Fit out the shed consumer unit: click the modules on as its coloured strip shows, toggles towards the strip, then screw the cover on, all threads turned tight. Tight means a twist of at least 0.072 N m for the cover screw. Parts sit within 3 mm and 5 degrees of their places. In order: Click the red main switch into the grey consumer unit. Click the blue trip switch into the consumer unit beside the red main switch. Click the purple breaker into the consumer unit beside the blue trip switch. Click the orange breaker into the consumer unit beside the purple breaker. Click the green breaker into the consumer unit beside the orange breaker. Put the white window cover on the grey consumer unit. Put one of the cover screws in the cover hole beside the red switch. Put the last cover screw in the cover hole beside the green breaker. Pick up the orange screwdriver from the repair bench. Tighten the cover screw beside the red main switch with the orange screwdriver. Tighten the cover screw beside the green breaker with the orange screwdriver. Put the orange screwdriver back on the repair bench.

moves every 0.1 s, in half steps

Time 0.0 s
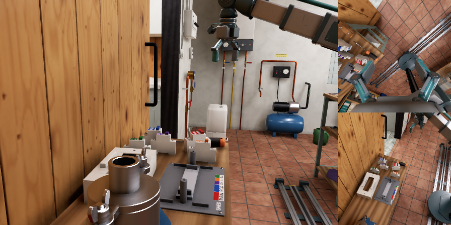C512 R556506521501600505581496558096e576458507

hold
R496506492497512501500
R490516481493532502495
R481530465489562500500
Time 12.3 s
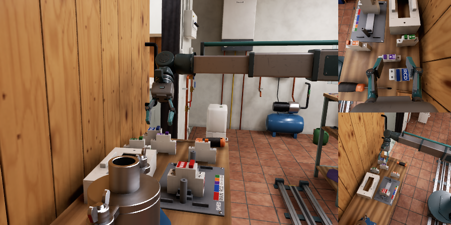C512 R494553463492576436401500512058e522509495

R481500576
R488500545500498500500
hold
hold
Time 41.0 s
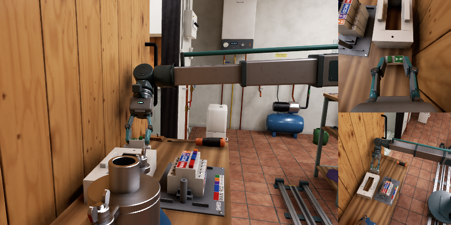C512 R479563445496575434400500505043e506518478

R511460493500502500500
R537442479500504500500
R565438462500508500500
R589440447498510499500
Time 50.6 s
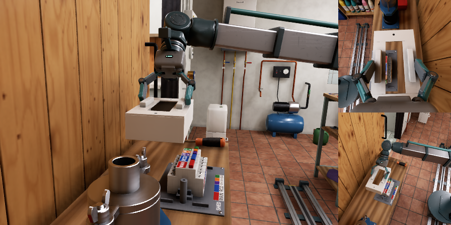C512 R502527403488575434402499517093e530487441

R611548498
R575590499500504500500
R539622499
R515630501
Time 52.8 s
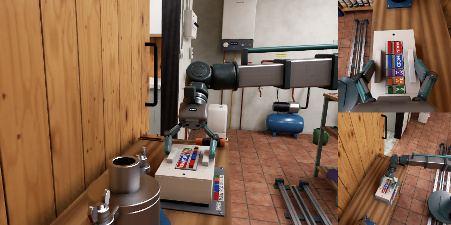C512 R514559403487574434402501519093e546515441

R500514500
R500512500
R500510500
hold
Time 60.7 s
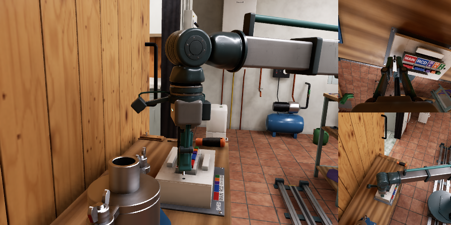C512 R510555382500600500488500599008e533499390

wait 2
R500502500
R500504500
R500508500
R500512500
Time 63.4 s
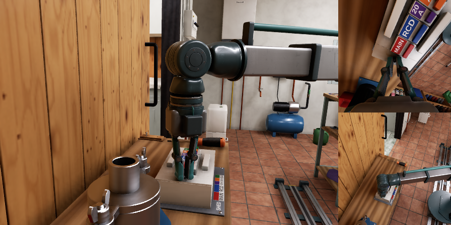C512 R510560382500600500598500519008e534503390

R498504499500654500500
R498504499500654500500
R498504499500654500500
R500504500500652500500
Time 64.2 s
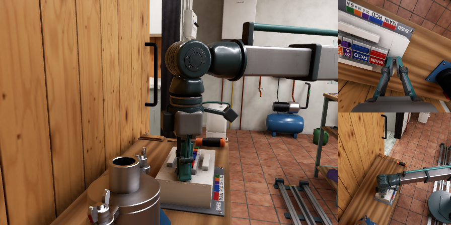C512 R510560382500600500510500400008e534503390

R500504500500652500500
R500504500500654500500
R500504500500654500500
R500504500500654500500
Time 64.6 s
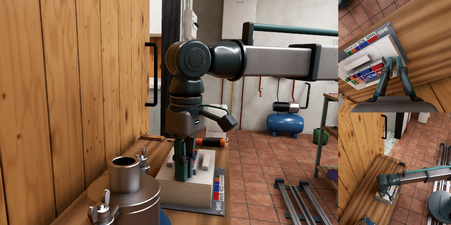C512 R510560382500600500433500426008e533503390

R500504500500652500500
R500504500500652500500
R500504500500652500500
R501504498500652500500
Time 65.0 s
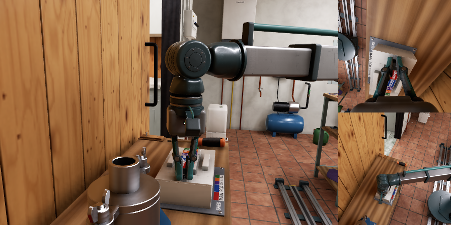C512 R510560382500600500400500500008e534503390

R501504498500652500500
R501504498500652500500
R501504498500646500500
R501504498500608500500
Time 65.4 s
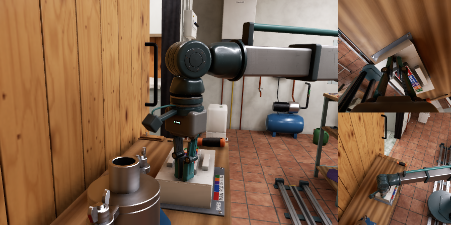C512 R510560382500600500431500572008e534503390

hold
hold
hold
hold
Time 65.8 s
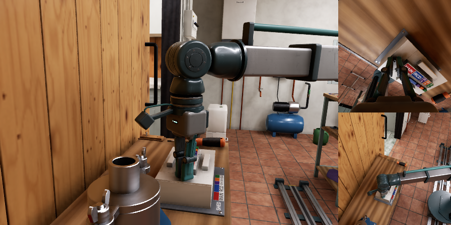C512 R510560382500600500444500583008e534503390

hold
R500500500
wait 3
R500500500500500500510
R500500500500500500507
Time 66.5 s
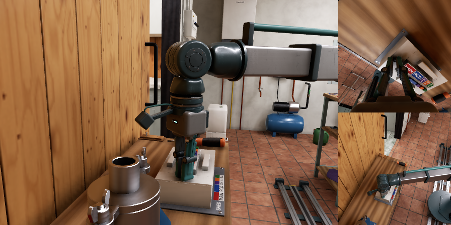C512 R510560382500600500445500583008e534503390

hold
hold
R499494502500498500500
R499474502500496500500
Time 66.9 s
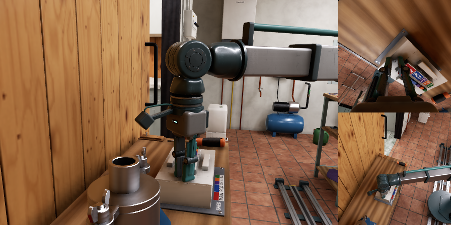C512 R510560382500600500445500583015e534503390

R496456516500488500500
R488448547500480500500
R480458584500470500500
R471480615500466500500
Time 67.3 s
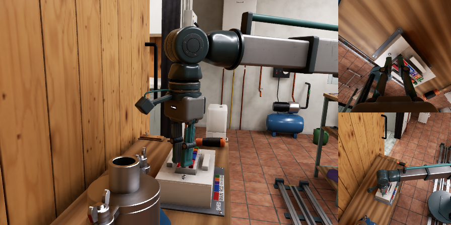C512 R509553388500600500437500578015e532497395

R468498631500466500500
R468512637500466500500
R467518639500466500500
R466520641500466500500
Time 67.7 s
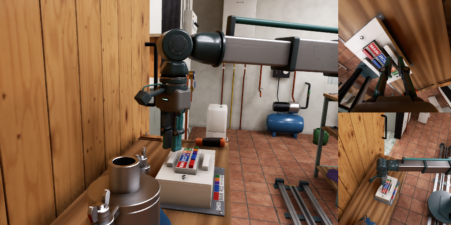C512 R503553409500600500423500564015e528498414

R464518640500466500503
R464518640502466501500
R466518641502466501500
R466520641502466501500
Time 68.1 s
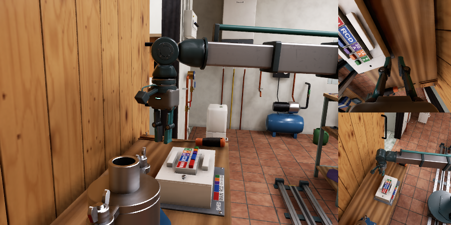C512 R497556431500600500413500549018e522500433

R466520641500466500500
R466520641500466500500
R466520641500466500500
R466518641502466501500
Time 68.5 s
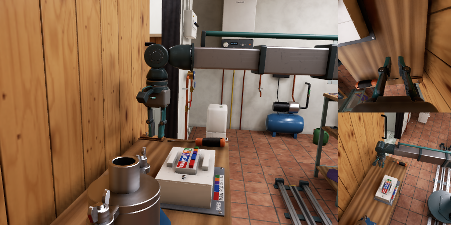C512 R492560454500600499405500531018e517503453

R466518641502466501500
R464518640502466501500
R465520638500466500500
R466520635500468500500
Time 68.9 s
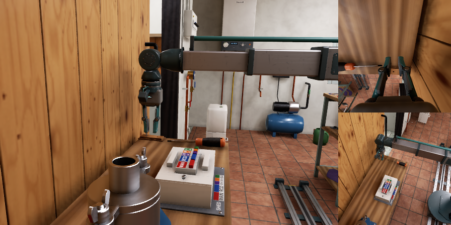C512 R486562476500600500401500513018e510506473

R471518623500470500503
R476514602502476501500
R482508572502484501500
R490504541
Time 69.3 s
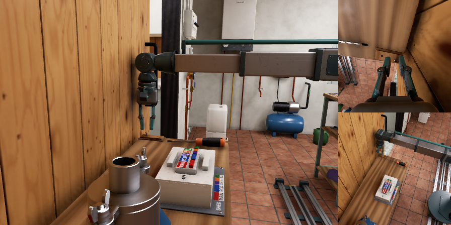C512 R481565493500600500400500498021e506508488

R496502518500496500500
hold
hold
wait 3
R500510500
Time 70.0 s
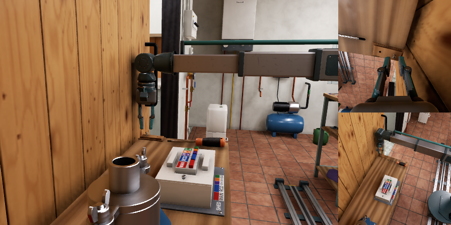C512 R481565496500600500400500496021e505508490

R501520498502500501500
R503528499
R501526498
R500518500
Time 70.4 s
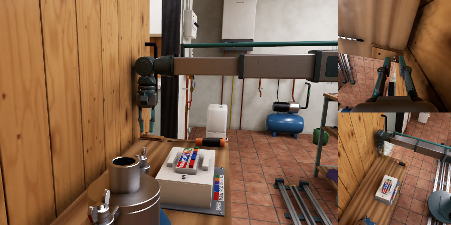C512 R481568495500600500400500496021e505511490

hold
hold
R500502500500500500479
hold
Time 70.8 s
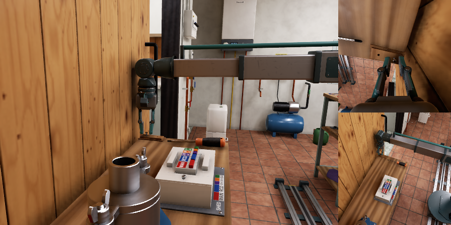C512 R481570496500600500400500496021e505512490

hold
hold
hold
hold
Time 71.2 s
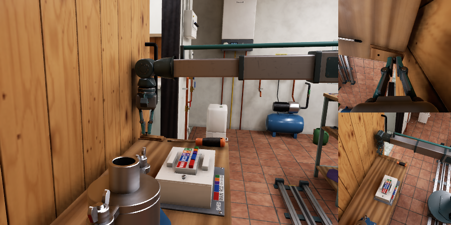C512 R481570495500600500400500496008e505512490

hold
hold
R502478501500486500500
R503454497500468500500
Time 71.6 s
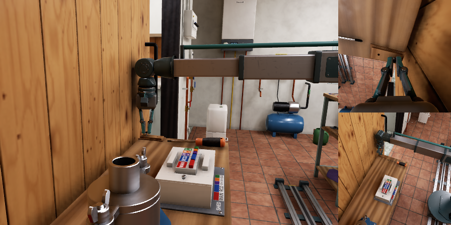C512 R481569496500600500400500493007e505512490

R511430483500434500500
R517422464500402500500
R529436444501378498500
R536456430501364498500
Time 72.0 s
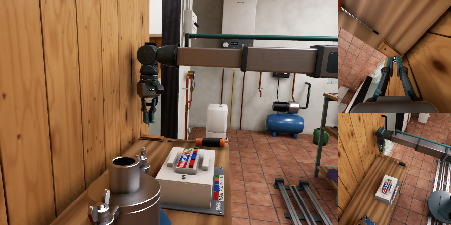C512 R484558490500600501417500444007e508502486

R542476419501360498500
R544486412498356499500
R547492411498356499500
R547494411498356499500
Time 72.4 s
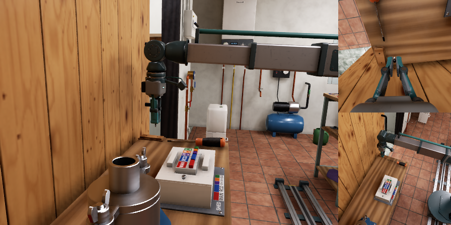C512 R491555476500600500481500402007e515499474

R546494413500358500500
R545494410500358500500
R545494410500356500500
R545494410500356500500
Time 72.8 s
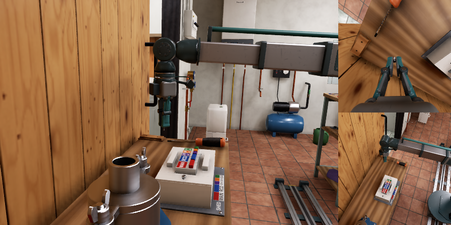C512 R498554464500600500548500412007e523498461

R546494413500356500500
R547494411500356500500
R547494411498356499500
R545494410498356499500
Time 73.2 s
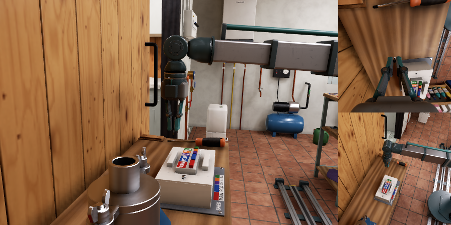C512 R506553448500600500598500483007e531498449

R545494410500356500500
R546494413500356500500
R547494411500356500500
R546496414500358500500
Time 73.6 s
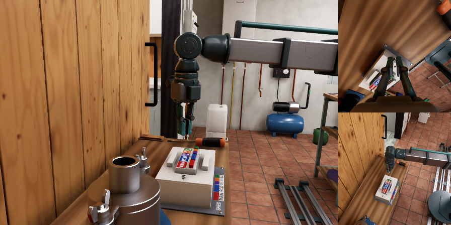C512 R514552434500600500581500558007e538497437

R536504428500362500500
R528510446500368500500
R515516469498390499500
R507516486498416499500
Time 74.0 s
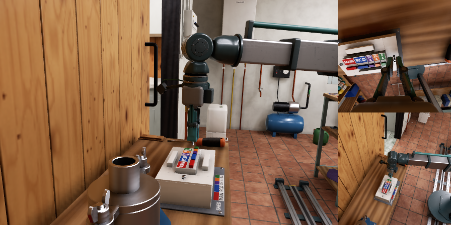C512 R518554425500600500526500597007e543498429

R504512495500450500500
R501506498500474500500
hold
hold
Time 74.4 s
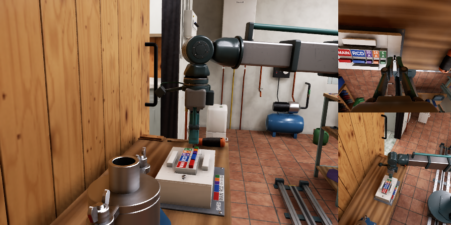C512 R519555425500600500510500600007e543499428

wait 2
R499502502
R499504502
R501508503
R502512501502500501500
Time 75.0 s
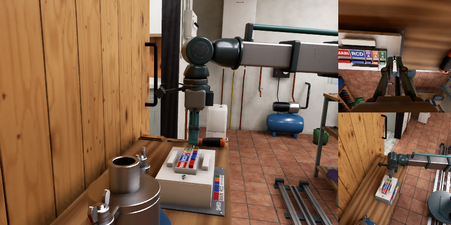C512 R519556425500600500509500600007e543499428

R500514500
R500514500
R500514500
R500514500
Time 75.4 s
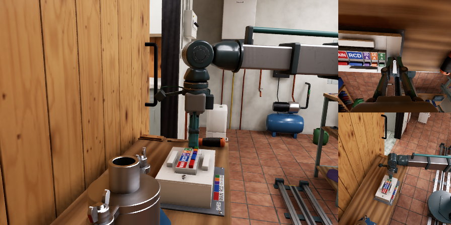C512 R519558425500600500509500600007e544501428

R500514500
R500512500
R500510500
hold
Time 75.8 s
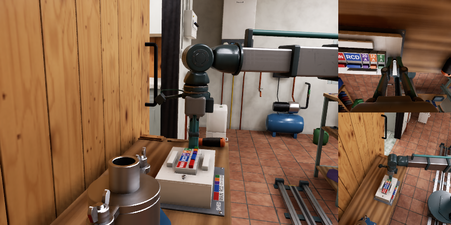C512 R519560425500600501509499600007e544503428

R500504500
R500500500
hold
hold
